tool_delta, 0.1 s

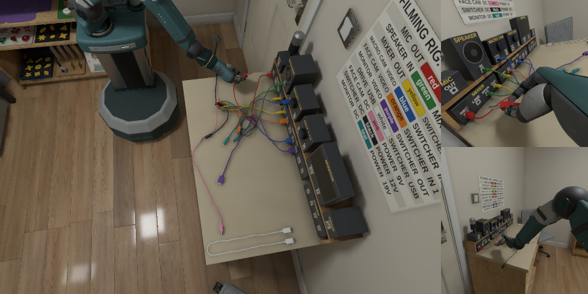R 129 911 709, 79 55 26, 32 0 -95, 1, tips 13 36 124, 17 58 125, 7 45 63. Base. Camera 996, 3 92 38, 100 -4 0

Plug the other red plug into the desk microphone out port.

R513499510504502516499t504524490i503476489m500500500
